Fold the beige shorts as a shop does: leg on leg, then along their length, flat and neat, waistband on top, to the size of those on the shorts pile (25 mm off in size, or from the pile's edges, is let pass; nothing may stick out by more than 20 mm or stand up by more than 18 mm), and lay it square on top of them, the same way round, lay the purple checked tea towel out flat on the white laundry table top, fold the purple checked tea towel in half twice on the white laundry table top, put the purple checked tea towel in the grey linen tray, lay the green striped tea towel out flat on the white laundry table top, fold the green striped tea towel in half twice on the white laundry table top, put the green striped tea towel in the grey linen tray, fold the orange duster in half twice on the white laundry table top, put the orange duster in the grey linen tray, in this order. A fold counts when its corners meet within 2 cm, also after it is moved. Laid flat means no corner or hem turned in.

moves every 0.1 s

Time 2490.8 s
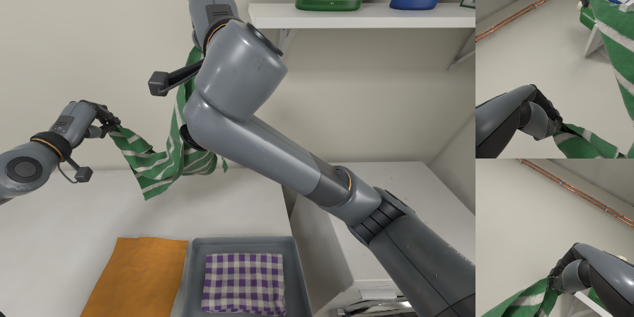C543 R485526356481557580487418556000t514543624i524550625m506553626r487547621e562582299 L422574363515562577488579439000t515458623i524450625m506451625r487453621e377553231 E507543

hold
hold
hold
hold
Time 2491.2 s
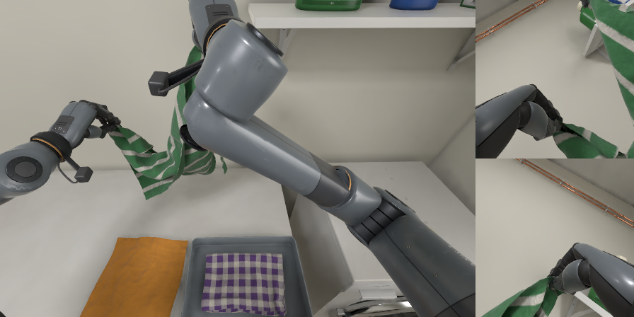C543 R485526356481557580487418556000t514543624i524550625m506553626r487547621e562582299 L422574363515562577488579439000t515458623i524450625m506451625r487453621e377553231 E507543

hold
hold
hold
hold
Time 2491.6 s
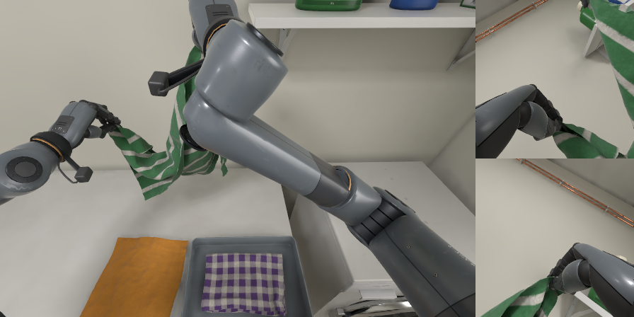C543 R485526356481557580487418556000t514543624i524550625m506553626r487547621e562582299 L422574363515562577488579439000t515458623i524450625m506451625r487453621e377553231 E507543

hold
hold
L501500500
L503500500t504478490i499513494m500507496r500499500e499494503
L504500500t503492497i500501498m500498498r499493500e498488503
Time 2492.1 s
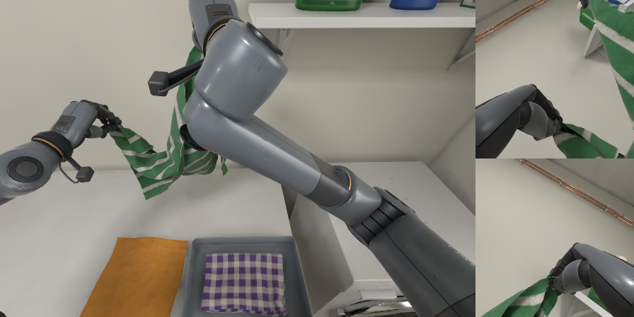C543 R485526356481557580487418556000t514543624i524550625m506553626r487547621e562582299 L422574363515562577488579439000t515458623i524450625m506451625r487452621e377552232 E507543

L504500500499501500500t502500500i500497500m500496499e499489506
L505500501t501508501i501491500m500490500r499492500e498490506
L504501501t501506501i500496500m500496500r500496500e500489506
L504501501t501510501i501491499m500492500r499493500e499491505
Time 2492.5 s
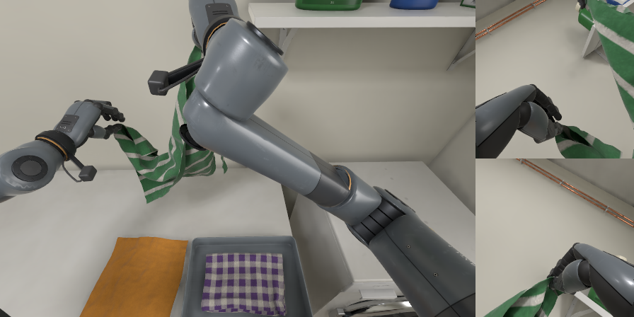C543 R485526356481557580487418556000t514543624i524550625m506553626r487547621e562582299 L424574364516563576488578439005t517464624i524443625m506443625r487444621e376547234 E507543

L505500500499500500500t500503500i500497500m500498500r500497500e500492505
R500500500 L505500500499501501500t500506500i501494500m500494500r499492500e500492505
L504501501t500501500i500499501m500498500r500497500e500492506
L504501501t500507500i501494500m500493500r499492500e500493506
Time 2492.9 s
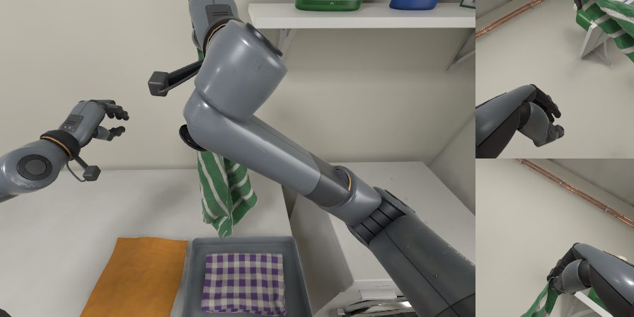C543 R484526356481557580487418556000t514543624i524550625m506553626r487547621e562582299 L426575364516564576487577438015t517469624i525437625m506437625r486438621e376543236 E507543

L504501501499500500500t500502500i500499500m500498500r500498500e500493505
L504500501t500507500i501494500m500494500r499493500e500493505
L504500500t500501500i500499500m500499500r500499500e500494504
L503500500t500506500i501494500m500494500r499494500e500495503
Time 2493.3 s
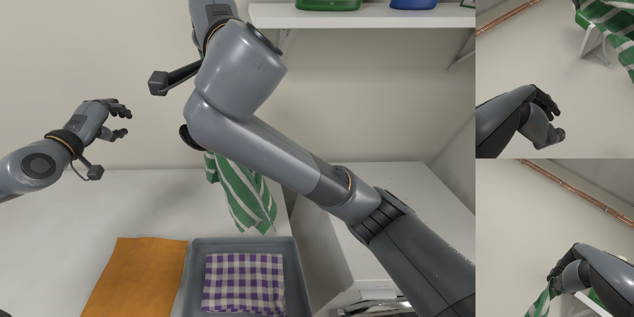C543 R484526356481557580487418556000t514543624i524550625m506553626r487547621e562582299 L428575364516564575487577437024t517474624i525433625m506433625r486432621e376540238 E507543

L502500500t500510500i501490500m500490500r499490500e500495503
Lt500511500i501489500m500489500
Lr499493500
hold
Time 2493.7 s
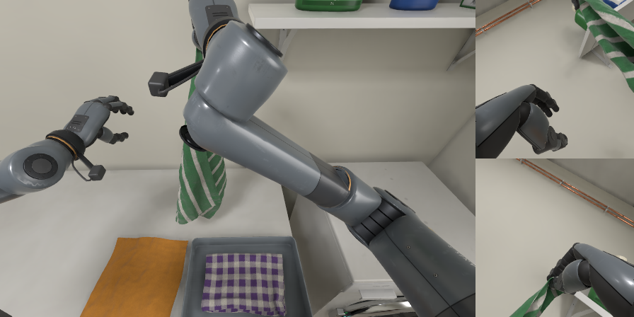C543 R484527356481557580487418556000t514543624i524550625m506553626r487547621e562582299 L428575364516564575487577437046t517484624i526422625m506422625r485422621e376539239 E507543

hold
hold
hold
hold
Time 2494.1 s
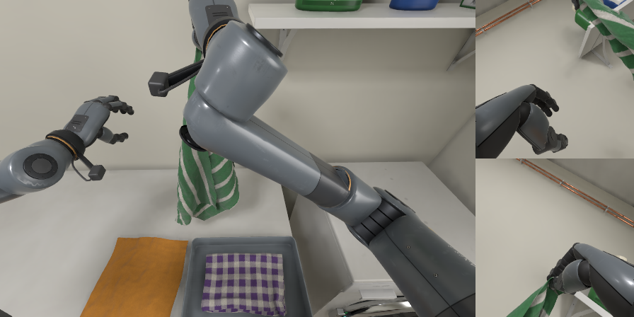C543 R484527356481557580487418556000t514543624i524550625m506553626r487547621e562582299 L428575364516564575487577437047t517485624i526422625m506421625r485422621e376539239 E507543

hold
hold
hold
hold
